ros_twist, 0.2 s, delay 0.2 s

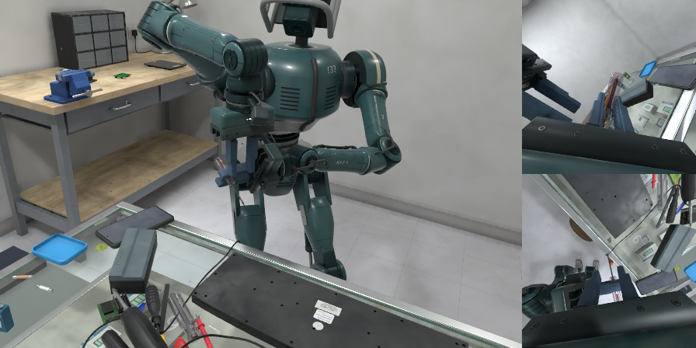R 502 -311 193, -1 0 -100, 27 -96 -1, 30. L 456 -334 151, 27 -96 0, -43 -13 -89, 16. Camera 1189 -513 530, -85 30 -44, 31 95 6

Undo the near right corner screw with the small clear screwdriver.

right_twist: {linear: {x: 0.026, y: 0.009, z: -0.016}, angular: {x: 0.00, y: 0.00, z: 0.00}}
right_gripper: {position: 0.030}
left_twist: {linear: {x: -0.001, y: -0.005, z: -0.003}, angular: {x: 0.11, y: -0.50, z: 0.01}}
left_gripper: {position: 0.000}
